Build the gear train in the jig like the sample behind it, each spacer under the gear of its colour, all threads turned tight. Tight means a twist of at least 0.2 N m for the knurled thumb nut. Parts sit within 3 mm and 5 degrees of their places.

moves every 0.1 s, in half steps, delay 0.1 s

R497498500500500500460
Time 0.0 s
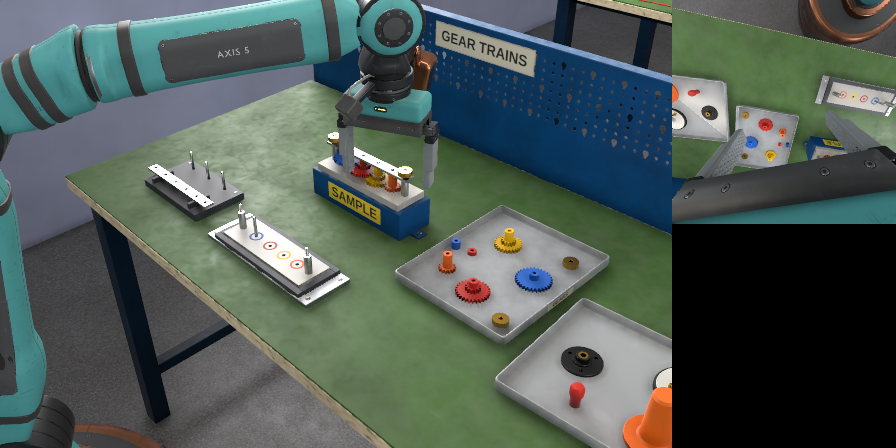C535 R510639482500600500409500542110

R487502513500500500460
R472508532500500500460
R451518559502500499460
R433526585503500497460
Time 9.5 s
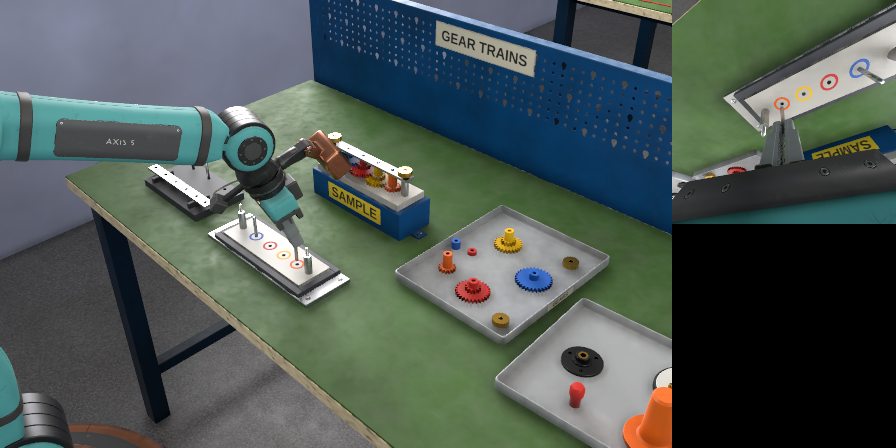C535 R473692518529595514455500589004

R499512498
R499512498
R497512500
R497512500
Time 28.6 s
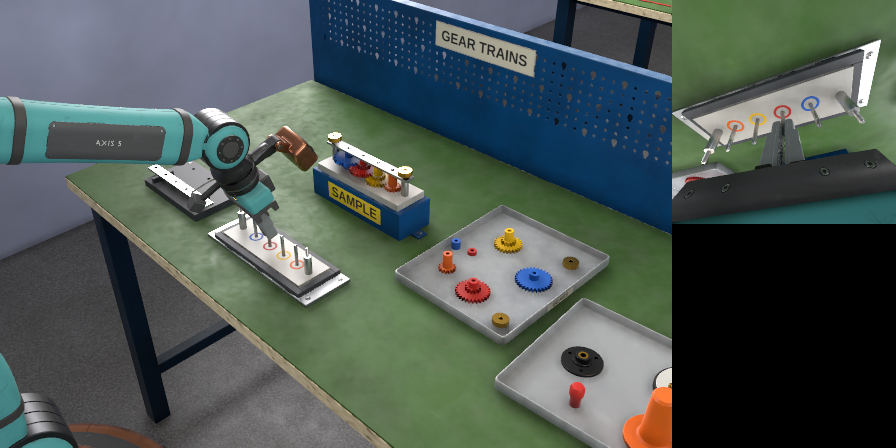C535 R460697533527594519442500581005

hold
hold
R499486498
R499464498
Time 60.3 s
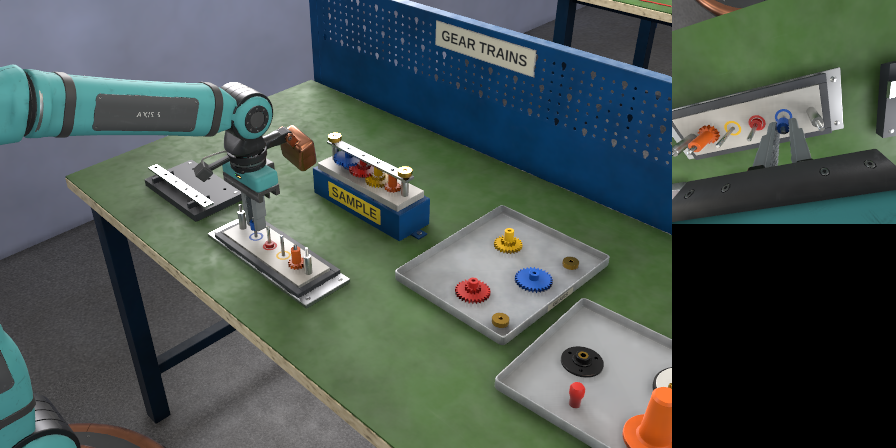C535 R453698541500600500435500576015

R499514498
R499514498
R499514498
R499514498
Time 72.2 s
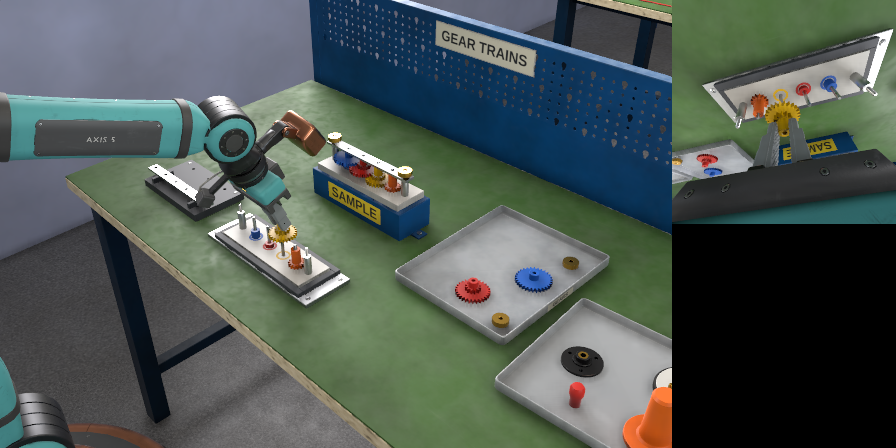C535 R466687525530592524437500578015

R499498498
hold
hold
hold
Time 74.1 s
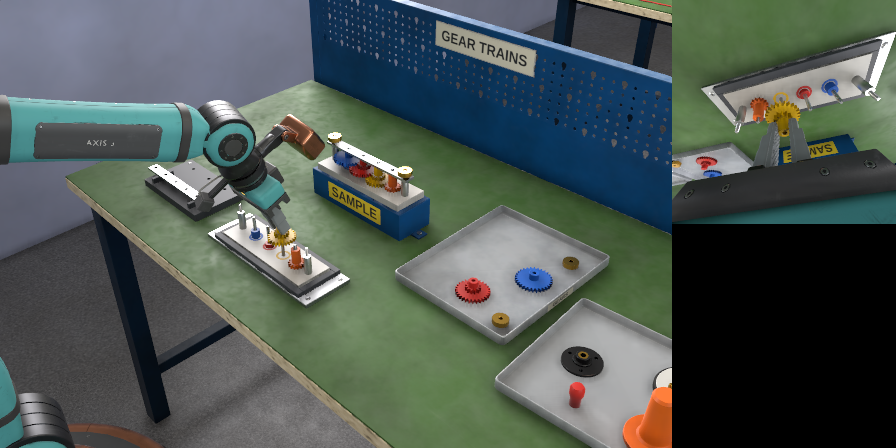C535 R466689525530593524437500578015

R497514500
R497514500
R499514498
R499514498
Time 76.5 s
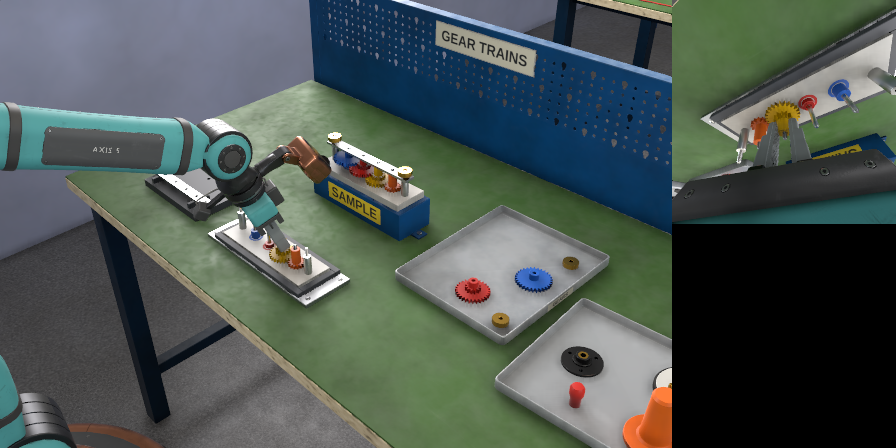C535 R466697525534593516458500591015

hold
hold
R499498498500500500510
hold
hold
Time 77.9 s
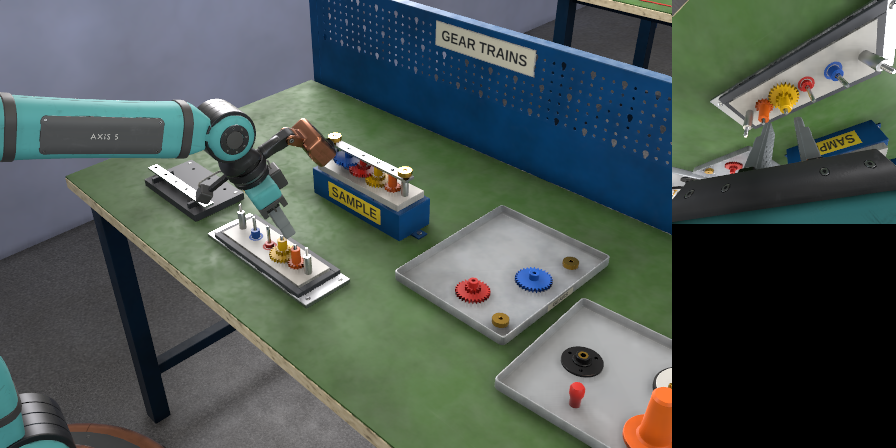C535 R469688524534593516458500591029

R638478453500512500500
R646488451500512500500
R648494449498514501500
R650496448498514501500
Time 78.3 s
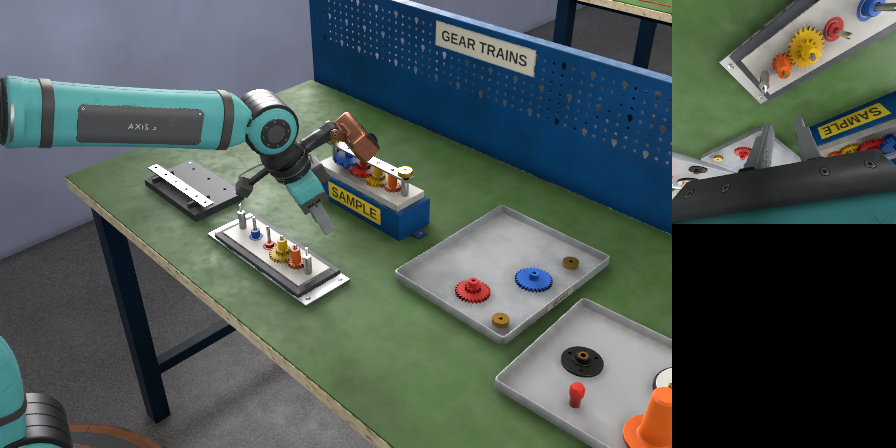C535 R488684518534593514463499593029

R648498449498514501500
R648500449500514500500
R648502449500514500500
R649506451499514498500
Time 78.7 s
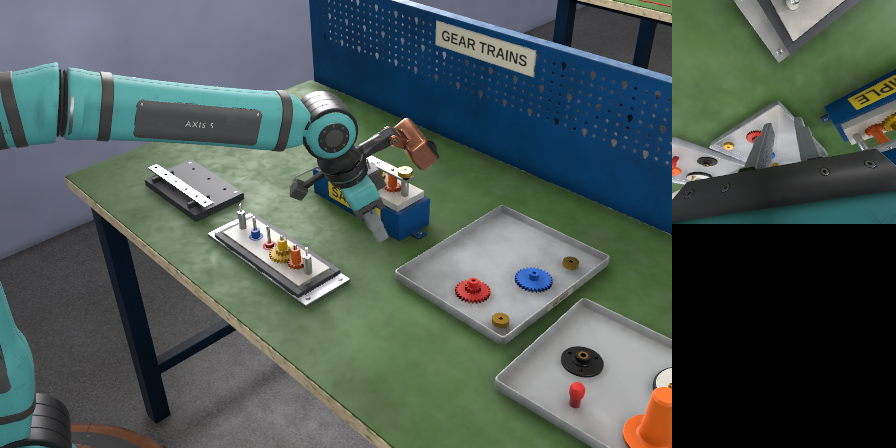C535 R511684511534593512469499595029

R646514451499512498500
R641526453499512498500
R626540457500510500500
R602552467500508500500
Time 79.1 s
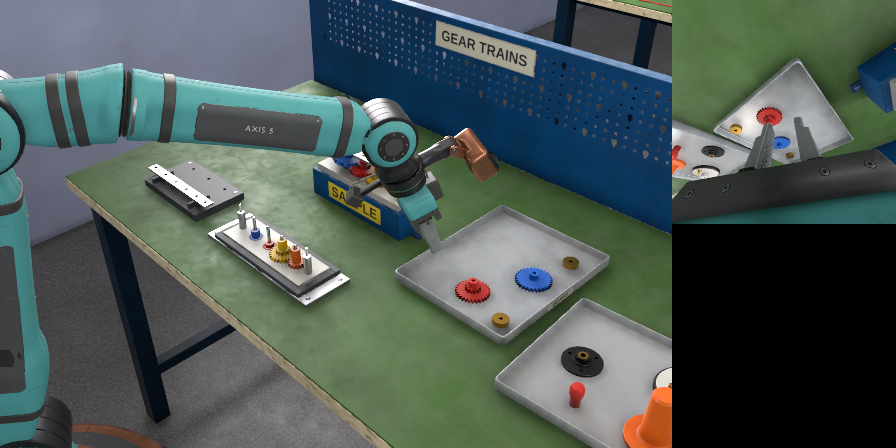C535 R533686503534593509476499597029

R573562475
R543568485499504498500
R519566492
R506556495
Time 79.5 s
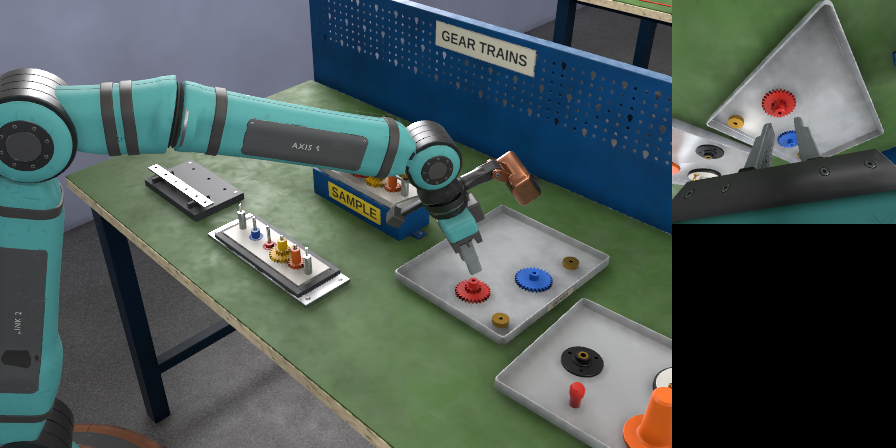C535 R547695499534594508479499598029

R500540497
R499526498
hold
hold
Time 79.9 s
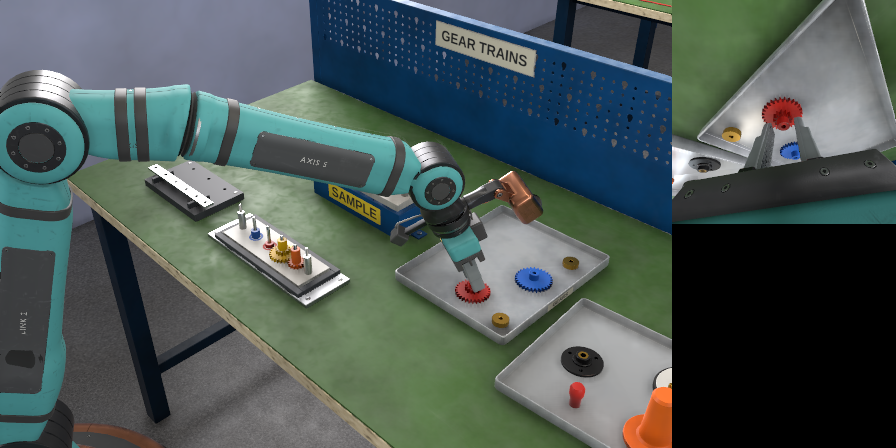C535 R548702499535594507480500598029

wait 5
R497496500
hold
hold
R497496500500500500471
hold
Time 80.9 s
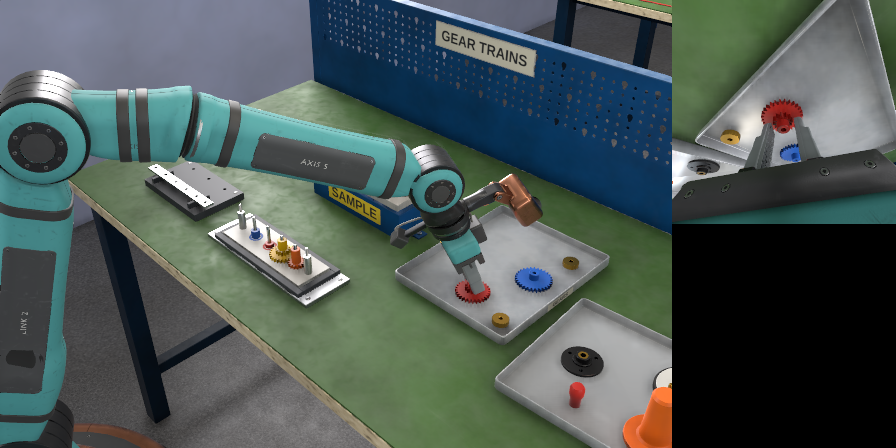C535 R548703499535593507480500598029

hold
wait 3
R497474500
R494448499
R487418503500496500500
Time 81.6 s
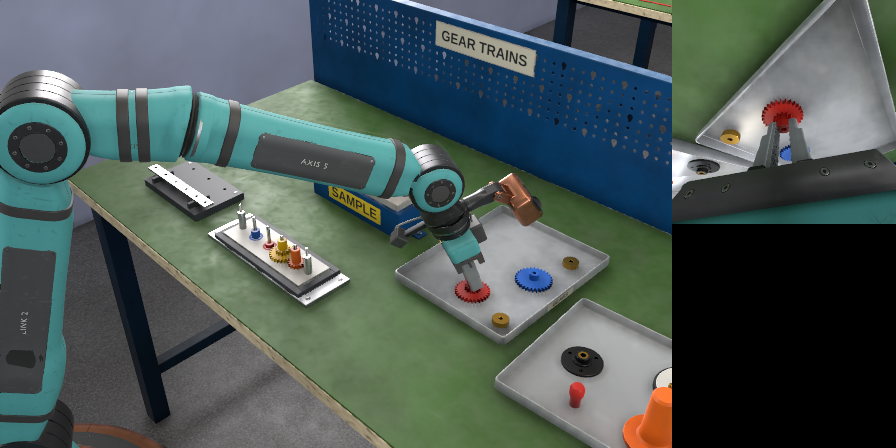C535 R548703499535594507480500598015

R472398507500494500500
R452398517500488500500
R428404526500484500500
R400424536500480500500
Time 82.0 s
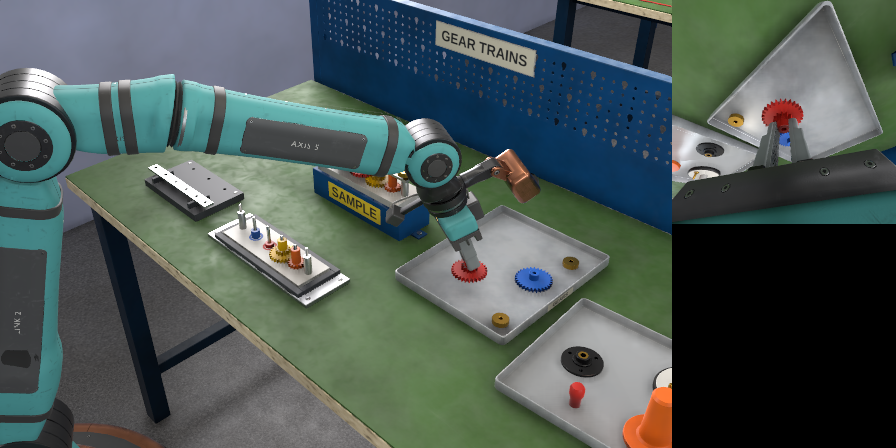C535 R545690500534594508477500597015

R379442546500476500500
R363462552500474500500
R357478554501472502500
R353488555501472502500
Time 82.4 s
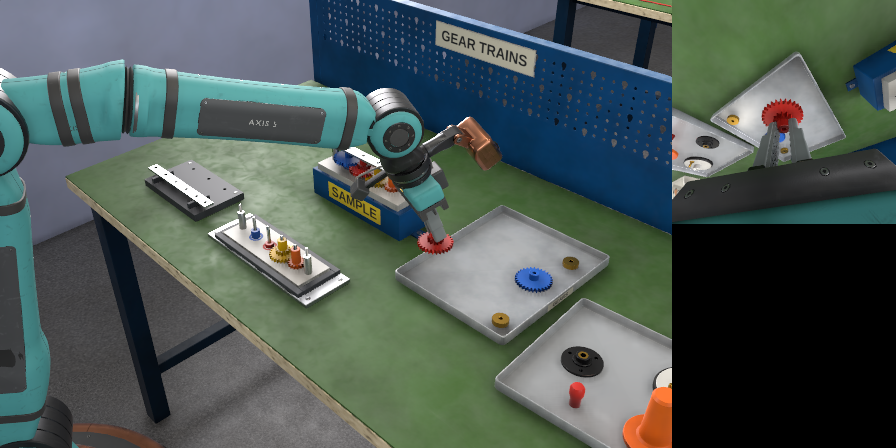C535 R530681506534594511467500594015

R353494555501472502500
R352496556501472502500
R352498556503472500500
R352498556501472502500
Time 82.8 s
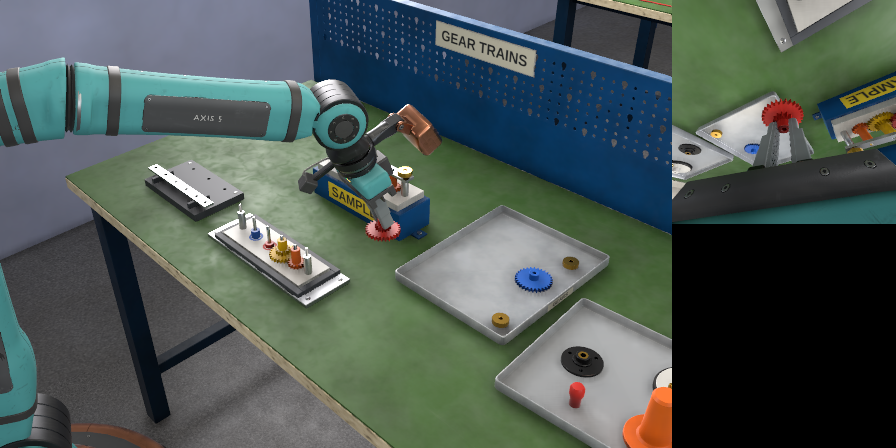C535 R508679514531594516453500589015

R350498555500472500500
R352500553500472500500
R352502553500474500500
R358506551501476502500
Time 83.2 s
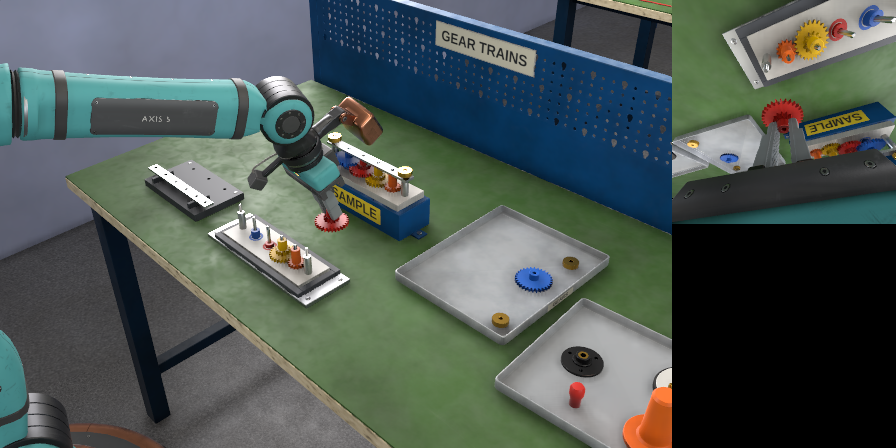C535 R486679523529594520441500581015

R366510549501480502500
R388516541501484502500
R412522532
R444526521
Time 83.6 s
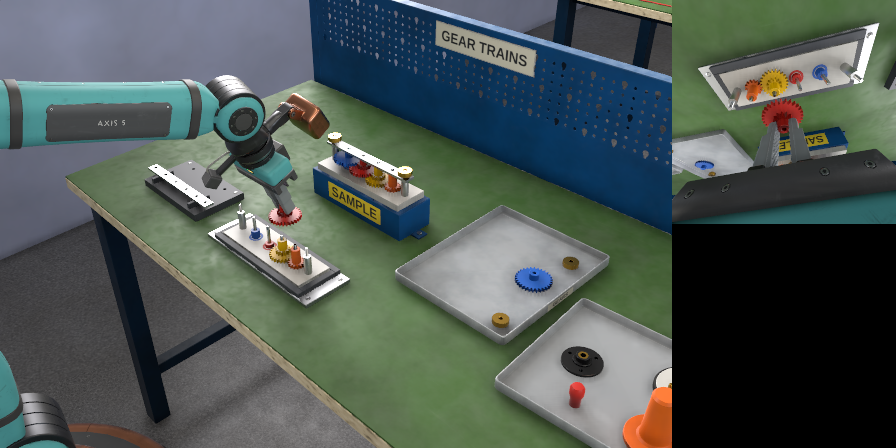C535 R466681530526593524432500574015

R469526510
R487520503
R494514499
R497506500
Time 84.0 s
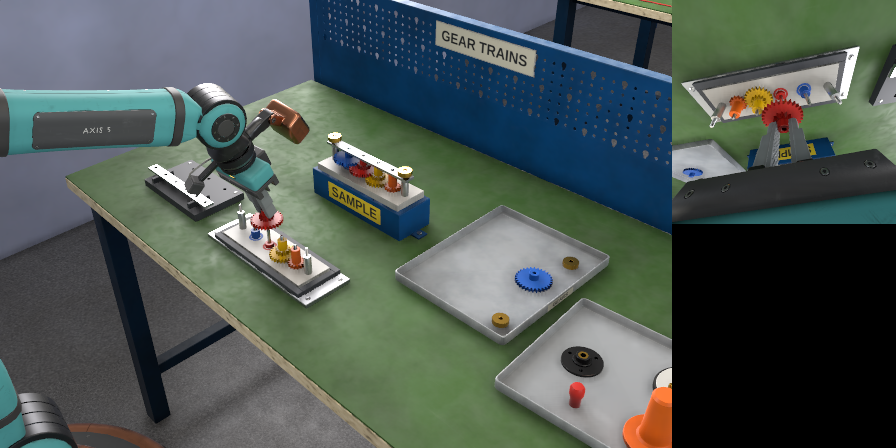C535 R459685533525594524431500572015

hold
hold
hold
hold
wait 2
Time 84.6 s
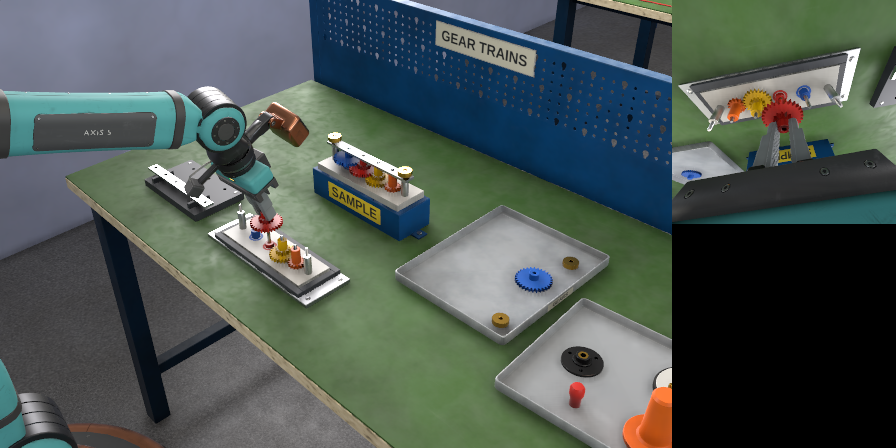C535 R459686533525594525431500572015

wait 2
R500500497
R500502497
R500504497
R500508500
R499510498
R499512498
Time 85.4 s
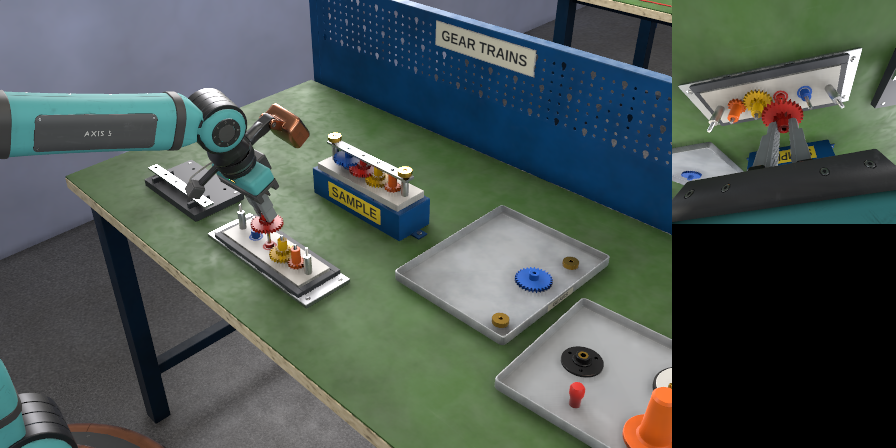C535 R459687533525594525431500572015

R499512498
R499512498
R499512498
R499512498
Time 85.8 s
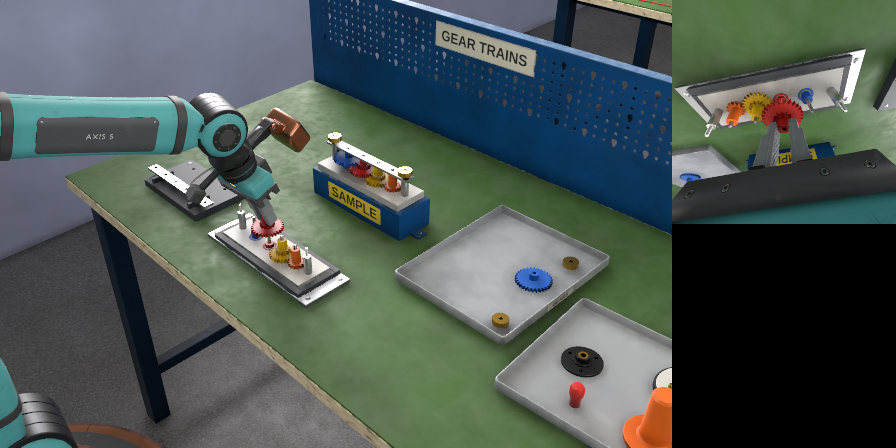C535 R460689533525594525431500572015

R499512498
R499512498
R499512498
R499512498
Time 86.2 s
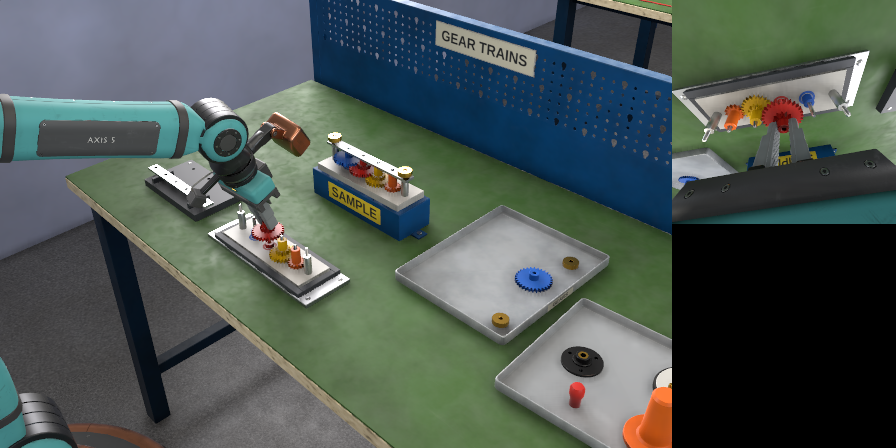C535 R460691533525594525431500572015

R499514498
R497514500
R497512500500506500500
R499508498500516500500
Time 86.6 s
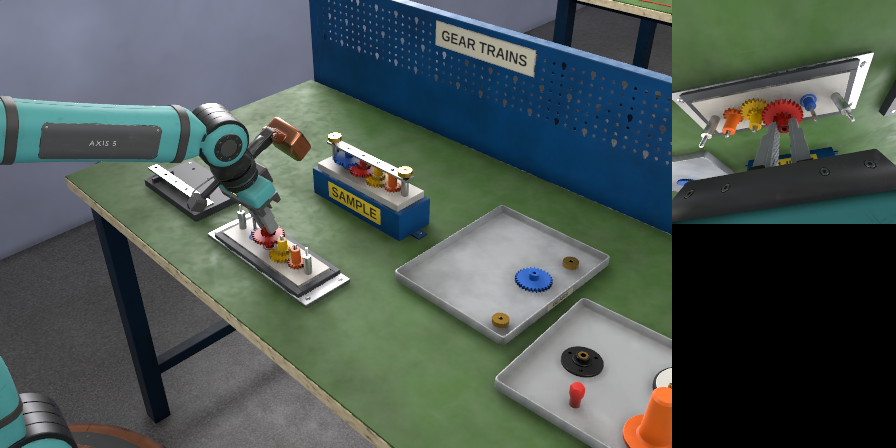C535 R460694533525594525431500572015

R499504498500524500500
R500502497500532500500
R499500498500534500500
R500500497502536499500
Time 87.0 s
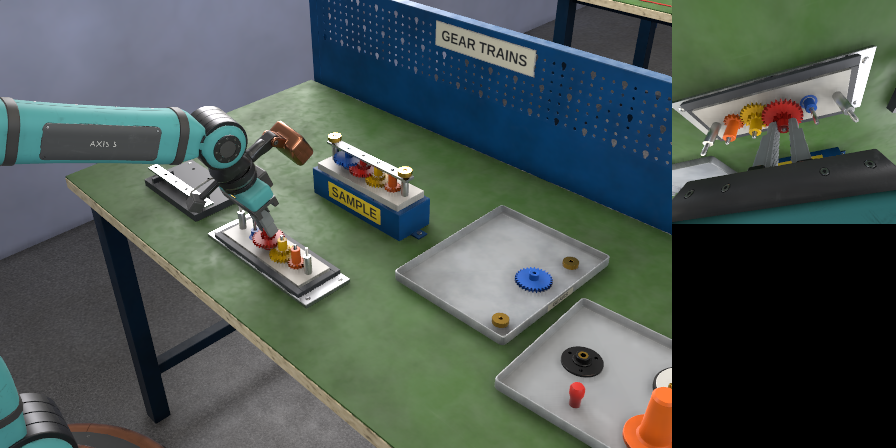C535 R459695533527594522438500579015

R499502498502528499500
R499504498500514500500
R499506498500502500500
R499508498
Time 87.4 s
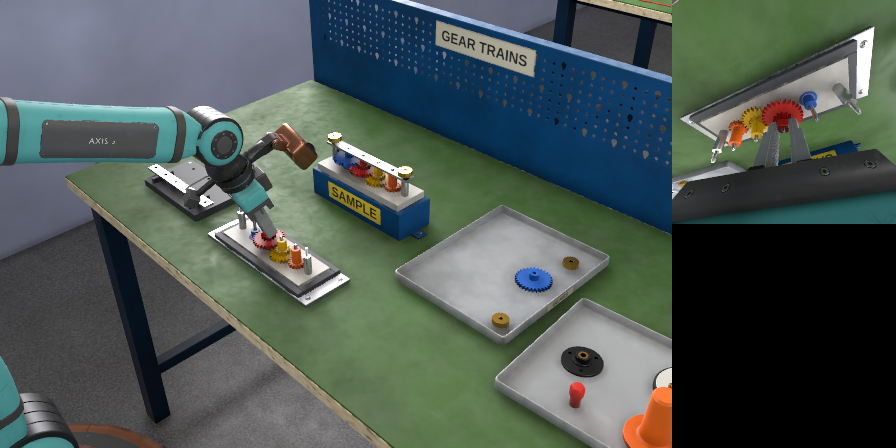C535 R460695533531593518451499587015

R499506498
hold
hold
R499500498500500500510
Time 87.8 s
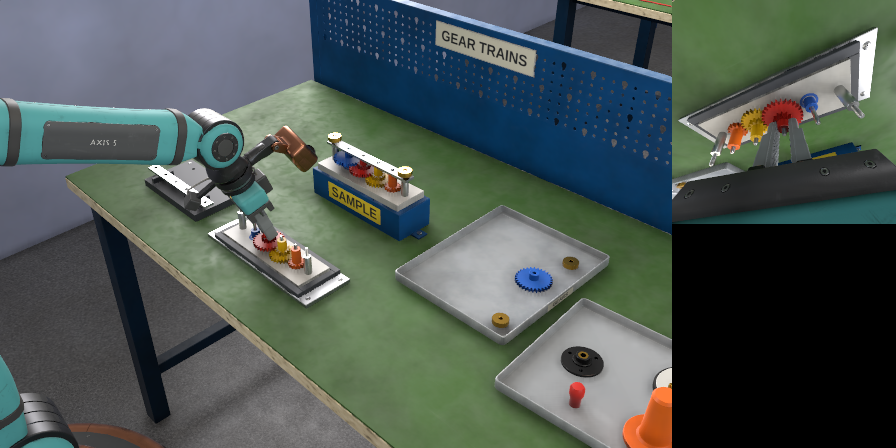C535 R460697533530594518450499587015

hold
hold
hold
R499496498
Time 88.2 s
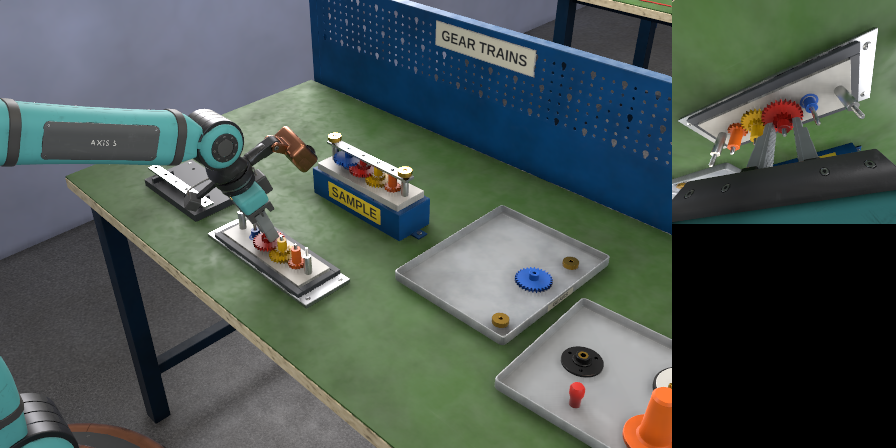C535 R460697533530594518450499587025

R499478498
R502456499
R512440495
R528436493500502500504
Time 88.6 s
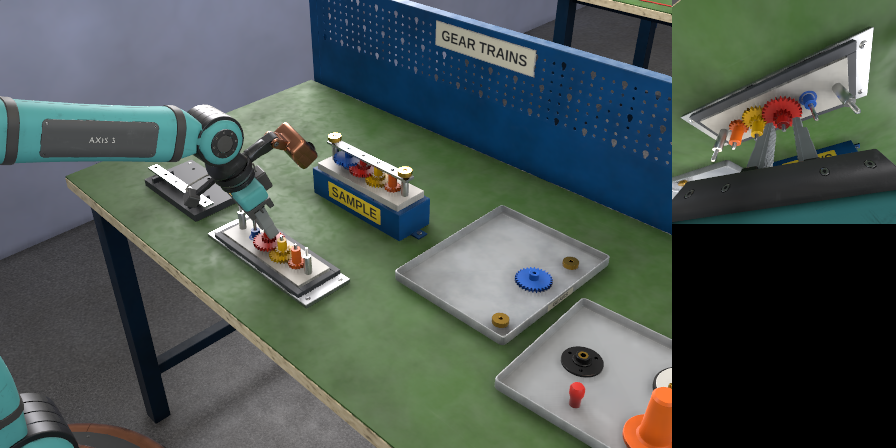C535 R460694533530594518450499587025

R560444484
R591454478500506500500
R621466470500508500500
R638476466500510497500
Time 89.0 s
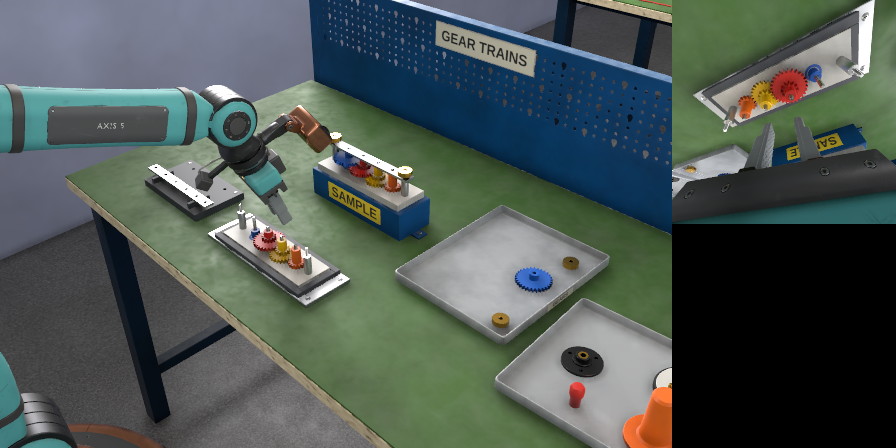C535 R468686531530594518451499587029

R647486461500512497500
R651492460500512497500
R651496460500514497500
R653498461500514497500
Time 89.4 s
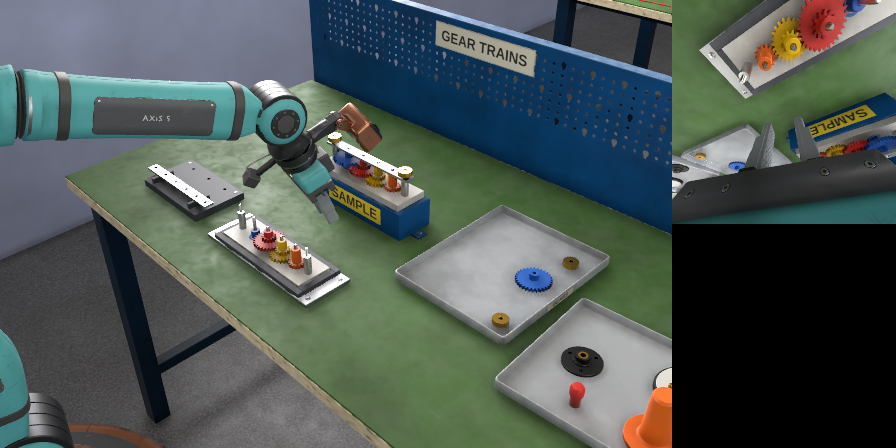C535 R490684525532593516457499590029

R651498460500514497500
R651498460500514497500
R650498461499514498500
R650498461499512498500
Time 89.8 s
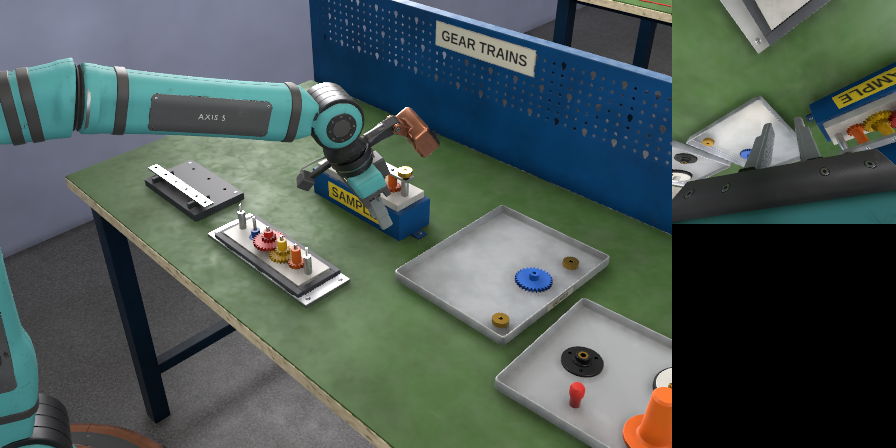C535 R513684520533593514463499593029

R650498461499512498500
R650498461500512497500
R651498460500514497500
R651500463500514497500
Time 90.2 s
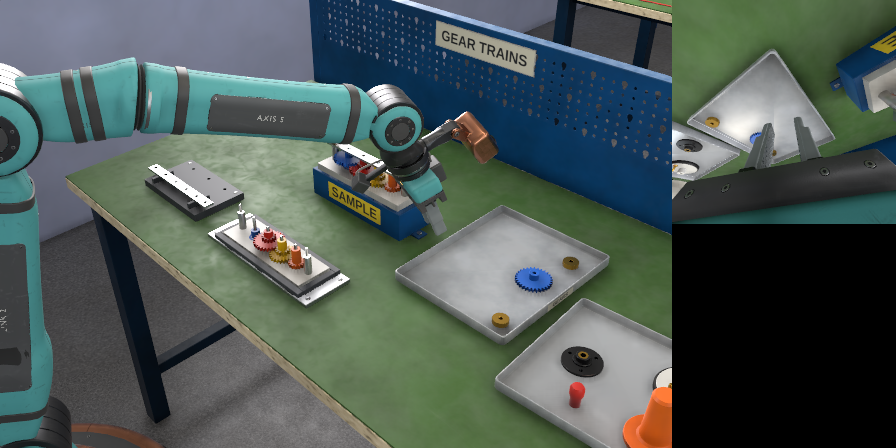C535 R536684514534593512469499595029

R650506461500514497500
R647516464500512497500
R638528463500512497500
R625542469
